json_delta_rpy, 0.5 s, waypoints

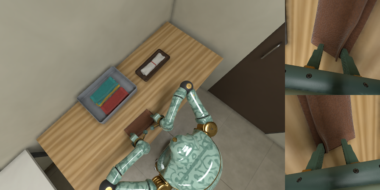R 485 -66 48, 52 2 -86, 86 -5 51, 40. L 502 143 48, 52 -2 -85, -85 -2 -52, 40. Base. Camera 393 121 1180, 24 -22 -94, -72 -69 -2

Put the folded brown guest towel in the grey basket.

{"right": {"position": {"x": -8.9, "y": 0.2, "z": 2.3}, "rotation": {"roll": 0.0, "pitch": 14.3, "yaw": -0.1}, "grip": 0.48}, "left": {"position": {"x": -8.6, "y": 0.2, "z": 0.9}, "rotation": {"roll": 0.0, "pitch": 14.2, "yaw": 0.0}, "grip": 0.48}, "base": {"forward": 0.0, "left": -0.1, "turn_left": 0.0}}
